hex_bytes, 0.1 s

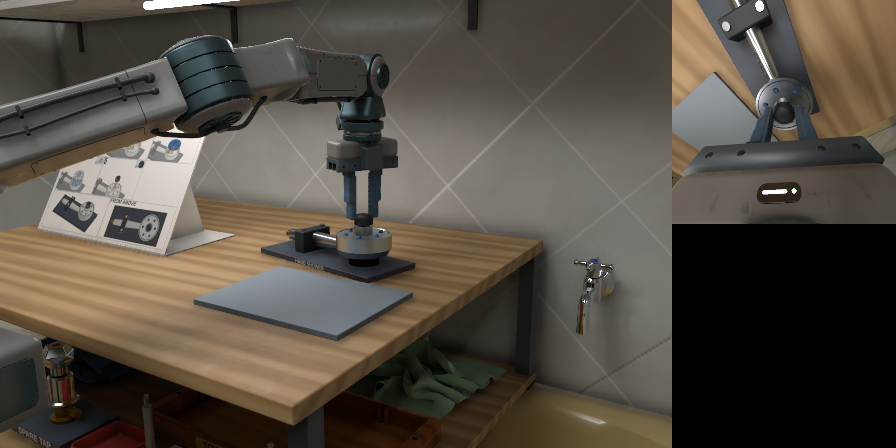R 41 227 1093, -1 100 2, 91 0 42, 31. Base. Camera 329, 0 22 98, 100 2 0

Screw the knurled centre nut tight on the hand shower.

7F77FC7FF7FF7FFAB1C24800800800
